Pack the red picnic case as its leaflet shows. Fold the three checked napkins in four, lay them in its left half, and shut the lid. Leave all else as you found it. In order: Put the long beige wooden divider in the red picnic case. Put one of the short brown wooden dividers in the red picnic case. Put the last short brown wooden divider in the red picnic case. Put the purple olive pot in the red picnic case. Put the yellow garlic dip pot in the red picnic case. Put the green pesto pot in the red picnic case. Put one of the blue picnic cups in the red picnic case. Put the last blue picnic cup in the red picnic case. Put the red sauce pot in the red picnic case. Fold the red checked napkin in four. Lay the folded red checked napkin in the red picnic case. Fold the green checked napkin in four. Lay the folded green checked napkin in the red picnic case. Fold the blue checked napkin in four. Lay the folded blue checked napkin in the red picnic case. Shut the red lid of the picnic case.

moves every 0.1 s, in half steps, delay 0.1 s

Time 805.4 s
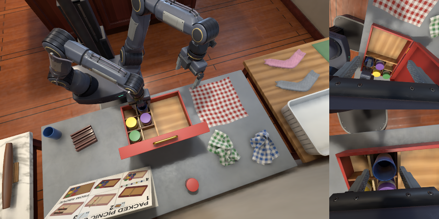C567 R467705343500600500596500529070e398618372 L523655354482598488553500415110e480611417

R447464486500508500500
R429478480500510500500
R415490476500514500500
R403496475500516500500
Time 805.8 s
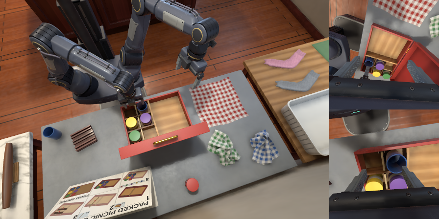C567 R454699340500600500597500523080e386613372 L523655353482598488553500415110e481611417

R402498476500516500500
R401498473499516502500
R404498473499516502500
R403500475500514500500
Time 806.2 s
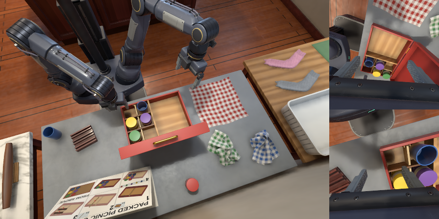C567 R434699334500600500599500511080e371608371 L523655353482598489553500415110e481611417

R400500475500514500500
R406498474499516502500
R404498473499516502500
R403498475500516500500
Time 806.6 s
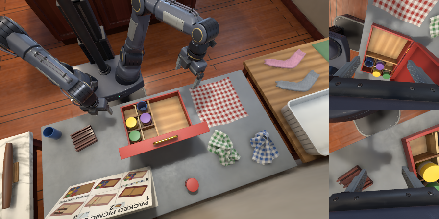C567 R413699328500600500600500499080e355607371 L523655353482598488553500415110e481611417

R403500475502516501500
R403500475502514501500
R401500473499514502500
R403498475499516502500
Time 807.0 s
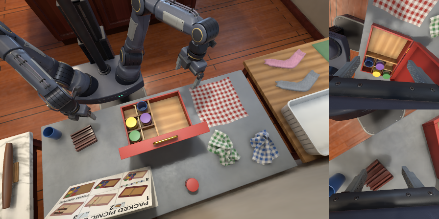C567 R393699322501600500599499488080e341608373 L523655353482598489553500415110e481611417

R405498476500516500500
R403498475500516500500
R403500475499516502500
R403500475499516502500
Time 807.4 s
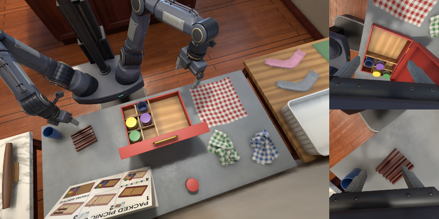C567 R372699316501600500597499476080e330610376 L522655353482598489553500415110e481611417

R404500473499514502500
R412502476499514502500
R420510478500514500500
R438520485500510500500
